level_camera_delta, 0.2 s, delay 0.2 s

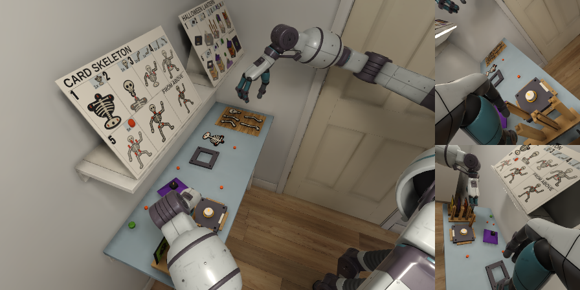R 167 536 870, 1 100 -1, -92 0 -39, 45, tips 21 25 153, 30 90 155, 6 91 154. L -90 781 454, -20 98 8, -37 0 -93, 16, tips 21 -33 153, 23 -83 155, 9 -55 93. Base. Camera 958, 2 69 73, 100 -3 0

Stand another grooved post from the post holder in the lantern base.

R500500500500500500501t500500500m500500500 L499508498499500500499t500501500i500499500m500500500 B500500500
